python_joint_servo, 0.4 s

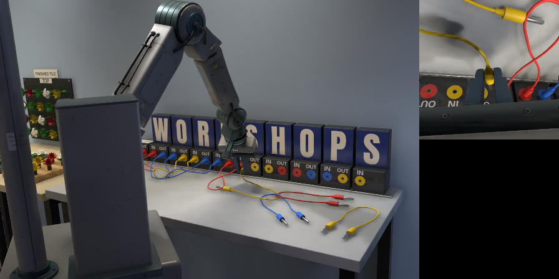R joints 74 32 19 115 17 9 -42, 384 -445 939, 40 -26 -88, 56 83 1, 13. Torso joints 544. Base. Camera -927 18 1371, 94 -26 -23, -28 -96 -5
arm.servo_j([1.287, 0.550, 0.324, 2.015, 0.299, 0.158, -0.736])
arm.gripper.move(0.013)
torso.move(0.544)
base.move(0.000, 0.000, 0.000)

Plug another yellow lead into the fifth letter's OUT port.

arm.servo_j([1.001, 0.567, 0.044, 1.973, 0.372, 0.117, -0.484])
arm.gripper.move(0.000)
